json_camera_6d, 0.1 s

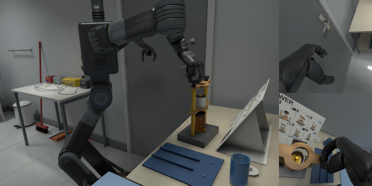R 248 -55 885, 6 96 27, 57 19 -80, 20, tips 13 28 124, 24 62 125, 6 63 125, -10 42 56, -22 42 51. L 72 -260 1526, 5 96 27, -97 11 -22, 70, tips 15 -4 124, 24 -89 126, 6 -90 126, -10 -40 66, -22 -39 59. Base. Camera 503, -5 -96 -27
{"right": {"position": [0.248, -0.055, 0.885], "rotation": [0.817, -0.202, 0.540, 0.574, 0.194, -0.796], "gripper": 0.020, "thumb": [0.013, 0.028, 0.124], "index": [0.024, 0.062, 0.125], "middle": [0.006, 0.063, 0.125], "ring": [-0.010, 0.042, 0.056], "little": [-0.022, 0.042, 0.051]}, "left": {"position": [0.072, -0.260, 1.526], "rotation": [0.240, 0.246, -0.939, -0.969, 0.112, -0.218], "gripper": 0.070, "thumb": [0.015, -0.004, 0.124], "index": [0.024, -0.089, 0.126], "middle": [0.006, -0.090, 0.126], "ring": [-0.010, -0.040, 0.066], "little": [-0.022, -0.039, 0.059]}, "base": [0.000, 0.000, 0.000]}

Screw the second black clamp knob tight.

{"right": {"position": [0.247, -0.056, 0.885], "rotation": [0.992, -0.077, 0.097, 0.114, 0.258, -0.959], "gripper": 0.005, "thumb": [0.016, 0.043, 0.120], "index": [0.023, 0.054, 0.123], "middle": [0.005, 0.056, 0.122], "ring": [-0.011, 0.042, 0.056], "little": [-0.022, 0.042, 0.051]}, "left": {"position": [0.072, -0.260, 1.526], "rotation": [0.240, 0.245, -0.939, -0.969, 0.111, -0.218], "gripper": 0.071, "thumb": [0.015, -0.004, 0.124], "index": [0.024, -0.089, 0.126], "middle": [0.006, -0.090, 0.126], "ring": [-0.010, -0.040, 0.065], "little": [-0.021, -0.039, 0.059]}, "base": [0.000, 0.000, 0.000]}
